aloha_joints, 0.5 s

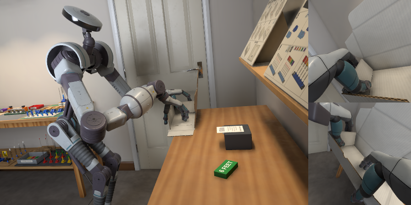R joints 64 40 -55 120 40 -72 33, 616 -38 26, -6 4 -100, 85 53 -3, 101, tips 21 -3 153, 30 118 155, 5 119 154. L joints 40 33 -39 127 -22 -88 72, 657 177 53, 45 8 -89, -79 -43 -44, 56, tips 40 -19 153, 27 -100 154, 6 -92 153. Torso joints 449. Base. Camera 871 -1488 495, -24 94 -23, 97 22 -13
[0.701, 0.578, -0.676, 2.221, -0.390, -1.530, 1.259, 0.47, 0.040, -0.019, 0.153, 0.027, -0.100, 0.154, 0.006, -0.092, 0.153, 1.122, 0.703, -0.962, 2.091, 0.694, -1.256, 0.578, 0.85, 0.021, -0.003, 0.153, 0.030, 0.118, 0.155, 0.005, 0.119, 0.154, 0.449, 0.000, 0.000, 0.000]

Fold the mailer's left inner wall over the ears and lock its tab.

[0.778, 0.489, -0.691, 2.174, -0.380, -1.739, 1.120, 0.32, 0.022, -0.022, 0.153, 0.030, -0.091, 0.154, 0.006, -0.088, 0.154, 1.140, 0.684, -0.976, 2.039, 0.767, -1.304, 0.560, 0.69, 0.021, 0.001, 0.154, 0.030, 0.118, 0.155, 0.006, 0.109, 0.157, 0.447, 0.000, 0.000, 0.000]
